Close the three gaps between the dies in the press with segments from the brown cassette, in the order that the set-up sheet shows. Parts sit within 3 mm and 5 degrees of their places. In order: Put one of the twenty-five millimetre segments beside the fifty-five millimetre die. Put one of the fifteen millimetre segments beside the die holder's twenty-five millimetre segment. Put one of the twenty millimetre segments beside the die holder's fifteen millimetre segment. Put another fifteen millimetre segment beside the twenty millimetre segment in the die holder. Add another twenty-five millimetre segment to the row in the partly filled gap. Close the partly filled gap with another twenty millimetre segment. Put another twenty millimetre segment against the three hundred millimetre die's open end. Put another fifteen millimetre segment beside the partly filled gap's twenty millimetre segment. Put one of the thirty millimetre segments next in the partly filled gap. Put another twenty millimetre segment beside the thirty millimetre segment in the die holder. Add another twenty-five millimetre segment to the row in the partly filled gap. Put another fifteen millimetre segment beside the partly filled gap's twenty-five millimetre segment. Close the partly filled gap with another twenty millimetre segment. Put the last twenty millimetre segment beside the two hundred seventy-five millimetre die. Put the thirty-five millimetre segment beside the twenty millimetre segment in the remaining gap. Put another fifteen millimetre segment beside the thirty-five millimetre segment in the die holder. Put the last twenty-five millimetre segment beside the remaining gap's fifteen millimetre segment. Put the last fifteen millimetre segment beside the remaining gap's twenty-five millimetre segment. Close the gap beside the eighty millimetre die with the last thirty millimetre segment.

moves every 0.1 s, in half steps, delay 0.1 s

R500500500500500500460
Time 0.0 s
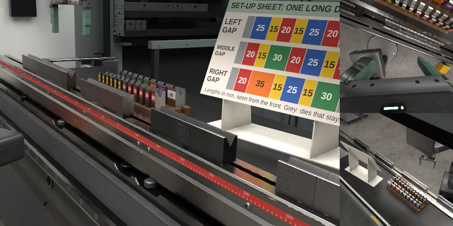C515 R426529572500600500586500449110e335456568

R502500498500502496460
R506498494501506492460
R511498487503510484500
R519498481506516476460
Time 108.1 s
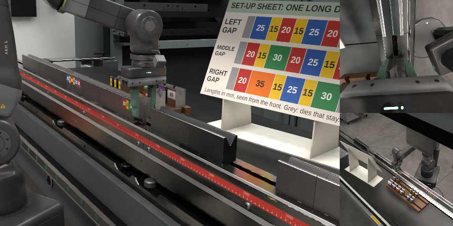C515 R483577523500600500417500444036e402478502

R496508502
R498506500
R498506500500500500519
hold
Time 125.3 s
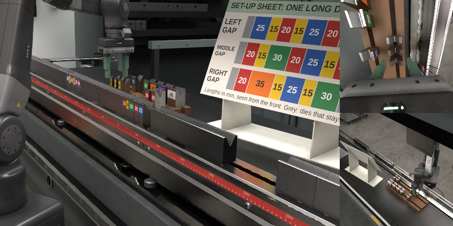C515 R455571609500600500417500444055e408485534

R498548498
R500530498
R500514498500500500500
R500506498
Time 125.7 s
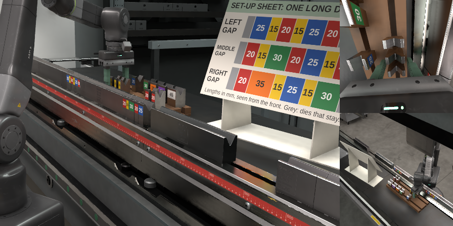C515 R455578609500600500417500444055e408486536

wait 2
R498498498500500500460
R498498498500500500460
R500498498500500500460
hold
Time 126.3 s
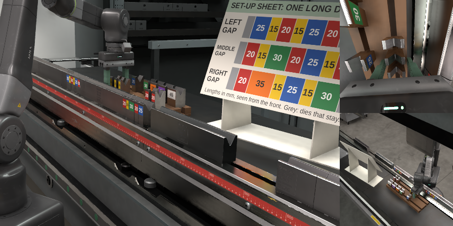C515 R455579609500600500417500444055e409486536

R500498498500500500460
R498498498500500500465
R498496498
R498486498
R500472498
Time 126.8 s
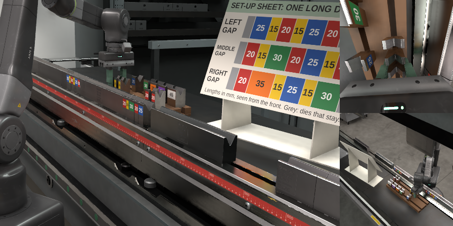C515 R455579609500600499417500444036e409486536

R500452498
R500436498
R500428498
R500430498
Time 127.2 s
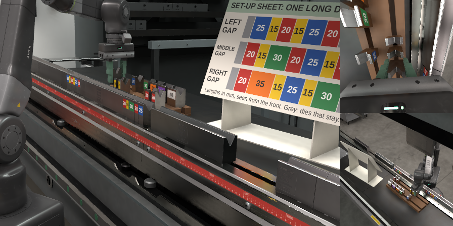C515 R455568609500600500417500444036e407485533

R500446498
R498466498
R498484498
hold
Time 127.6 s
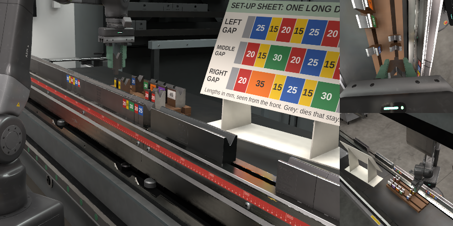C515 R455558609500600500417500444036e407484532

R500496498
hold
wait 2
R503498486
R510498469
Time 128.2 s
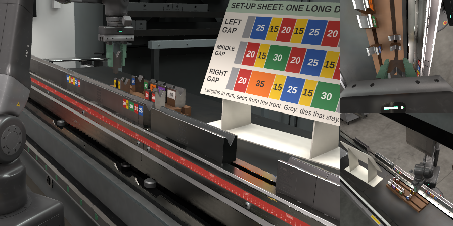C515 R456558608500600499417500444036e407484531

R518496447
R523496430
R528498414
R532498406
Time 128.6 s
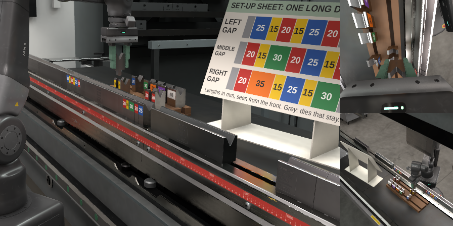C515 R461558594500600500417500444036e406481522

R535496403
R533496403
R533498403
R533498403
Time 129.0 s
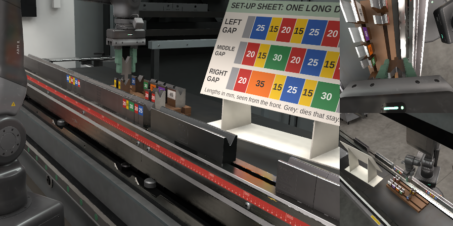C515 R468558573500600500417500444036e403479511

R533498403
R533498403
R535498401
R535496403
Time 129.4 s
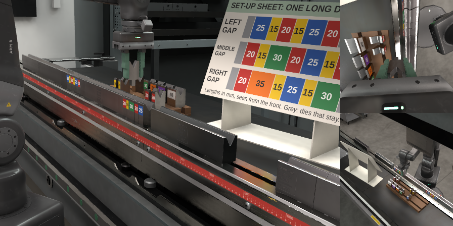C515 R474558555500600500417500444036e400478505

R533496403
R533498403
R535498403
R536498405
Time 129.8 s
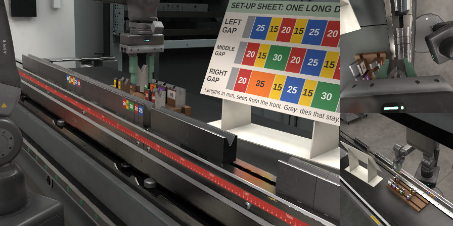C515 R482558534500600500417500444036e398478501

R530498414
R525498426
R520504444
R515514463
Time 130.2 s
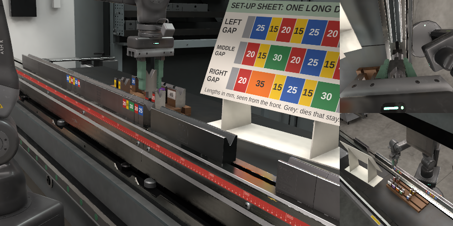C515 R488558516500600500417500444036e399478500

R508532477
R503546488
R500552494
R500548500
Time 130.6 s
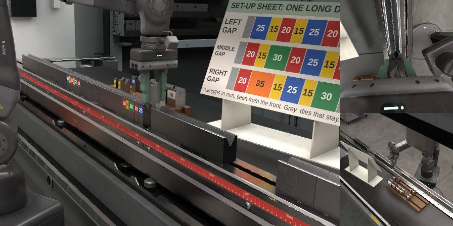C515 R490568512500600500417500444036e403478501

R498536500
R498522500
R498510500
hold
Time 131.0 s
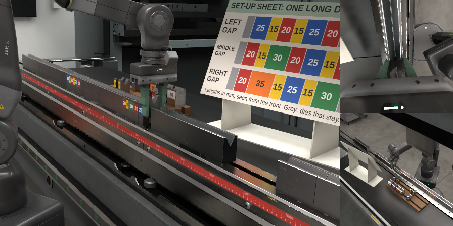C515 R490574512500600500417500444036e405479501

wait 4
R498498502
hold
hold
hold
R498500502
R498504504
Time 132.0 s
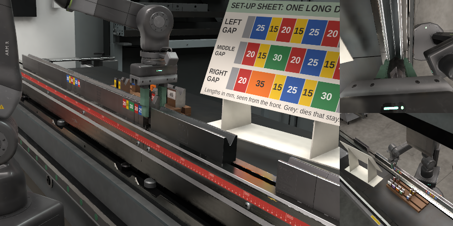C515 R490574512500600500417500444036e405479501

R498508504
R496508502
R496508502
R496508504
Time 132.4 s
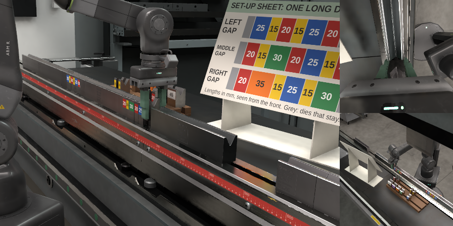C515 R490576512500600500417500444036e406479502

R496508504
R496508504
R496508502
R496508502502500500500
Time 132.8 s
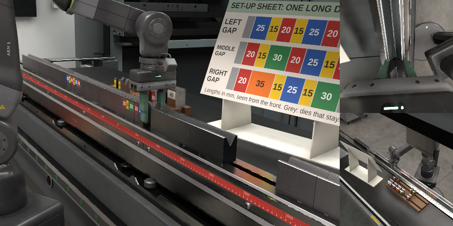C515 R489578513500600500417500444036e407479502

R498508500502500500519
hold
hold
hold
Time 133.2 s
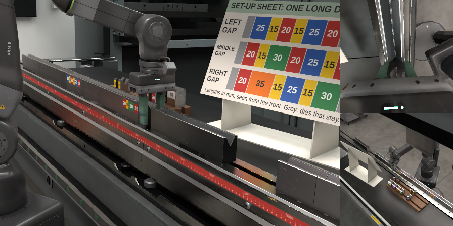C515 R489579513500600501417500444036e407479502

hold
hold
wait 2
R498480500
R498460500
